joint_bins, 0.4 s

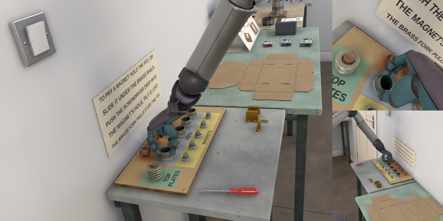R joints -15 67 -14 80 -80 -10 92, 675 88 27, -5 4 -100, 99 9 -5, 27, tips 15 25 125, 24 67 125, 6 68 125, -10 43 56, -22 42 51. Torso joints 788. Base. Camera 242 772 554, 46 -77 -44, -88 -44 -15

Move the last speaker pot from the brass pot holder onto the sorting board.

128 128 128 128 128 128 128 107 127 116 129 129 137 128 128 137 128 128 128 130 128 128 128 128 128 128 128
